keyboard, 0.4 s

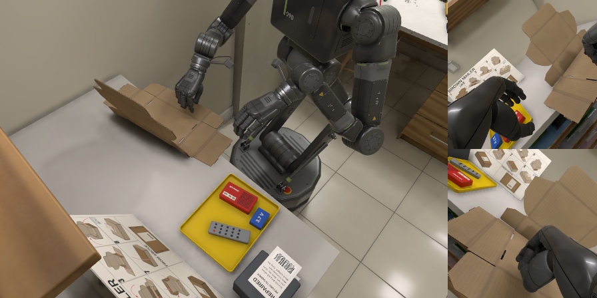R -105 778 731, -7 97 -22, -52 -22 -83, 0, tips 21 45 80, 17 48 124, 6 43 74, -10 40 67, -22 39 60. L 74 691 575, -31 94 -13, 84 34 43, 47, tips 15 -16 125, 21 -78 126, 4 -78 126, -13 -78 122, -27 -81 109. Base. Camera 1664, 1 81 58, 100 -1 0

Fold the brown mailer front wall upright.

R> a88 r21 s1 i2 q4 l5 L> a62 f8 w73 i1 e3 j4
